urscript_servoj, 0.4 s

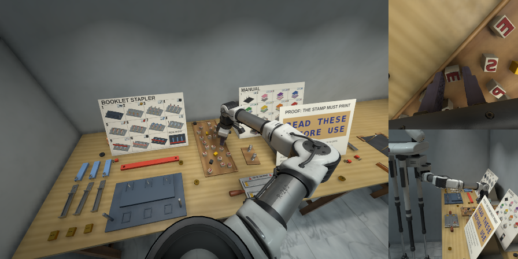R joints 55 94 -102 88 -86 78 142, 791 -114 826, 0 -1 -100, -94 34 0, 28. Torso joints 623. Base. Camera 252 7 1419, 72 6 -69, 8 -100 0
servoj([0.9533, 1.6451, -1.7862, 1.5411, -1.4928, 1.3653, 2.4860])
rq_move(191)
set_torso([0.623])
set_base([0.000, 0.000, 0.0000])

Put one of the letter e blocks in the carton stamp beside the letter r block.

rq_move(255)
